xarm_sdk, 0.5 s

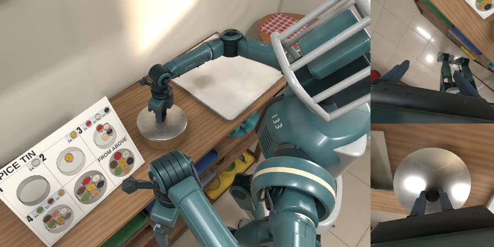R 518 -81 95, 1 5 -100, -6 -100 -5, 31. L 285 350 332, 0 0 -100, 0 -100 0, 110. Base. Camera 171 582 1006, 22 -58 -79, -93 -36 0
right.set_servo_cartesian([518.3, -81.3, 95.4, -177.2, -0.6, -3.8])
right.set_gripper_position(238)
left.set_servo_cartesian([285.4, 349.5, 332.2, -180.0, 0.0, 0.0])
left.set_gripper_position(850)
base.move(0.0, 0.0, 0.0)

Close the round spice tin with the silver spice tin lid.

right.set_servo_cartesian([518.3, -79.5, 85.9, -180.2, -0.2, -3.7])
right.set_gripper_position(462)
left.set_servo_cartesian([285.4, 349.9, 332.1, -180.0, 0.0, 0.0])
base.move(0.0, -0.2, 0.0)
